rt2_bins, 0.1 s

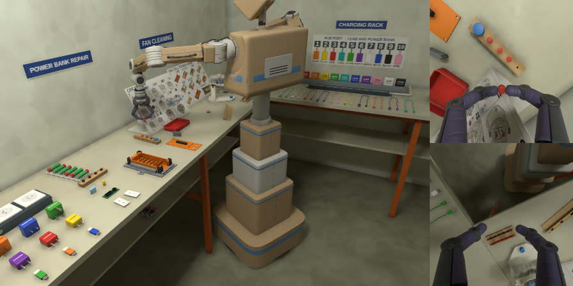R 310 -278 1048, 0 0 -100, 1 100 0, 52, tips 0 -35 146, 0 34 147. L 327 592 953, 1 1 -100, 33 94 1, 10, tips 0 14 129, 0 -12 130. Base. Camera -1205 1113 1587, 75 -48 -46, -56 -83 -4

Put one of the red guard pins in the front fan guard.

0 128 128 128 128 128 128 150 128 128 128 128 128 128 126 106 133 128 128 130 255 128 128 128 128 128 128 128 128 128
